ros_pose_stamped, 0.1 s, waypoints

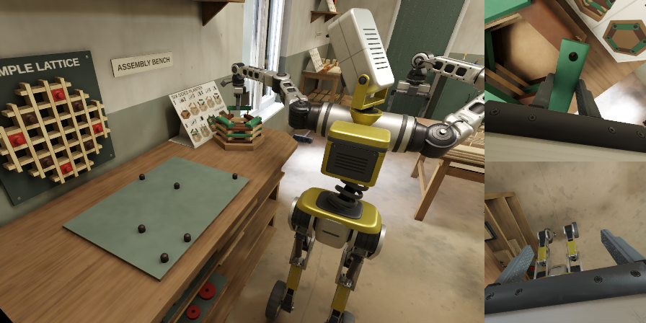R 378 -142 295, 0 0 -100, 0 -100 0, 110. L 369 671 173, 0 0 -100, 87 50 0, 35. Base. Camera -907 -16 632, 78 39 -49, 47 -88 3
right_pose: {position: {x: 0.3779, y: -0.1420, z: 0.2952}, orientation: {x: -1.000, y: 0.000, z: 0.000, w: 0.000}}
right_gripper: {position: 0.1100}
left_pose: {position: {x: 0.3694, y: 0.6708, z: 0.1734}, orientation: {x: 0.500, y: 0.866, z: -0.001, w: 0.003}}
left_gripper: {position: 0.0350}
base: {forward: 0.0000, left: 0.0000, turn_left: 0.000}

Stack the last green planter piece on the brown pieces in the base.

right_pose: {position: {x: 0.3780, y: -0.1416, z: 0.2950}, orientation: {x: -1.000, y: 0.000, z: 0.000, w: 0.000}}
left_pose: {position: {x: 0.3694, y: 0.6710, z: 0.1628}, orientation: {x: 0.495, y: 0.869, z: 0.001, w: 0.002}}
left_gripper: {position: 0.0259}
base: {forward: 0.0001, left: 0.0000, turn_left: 0.000}
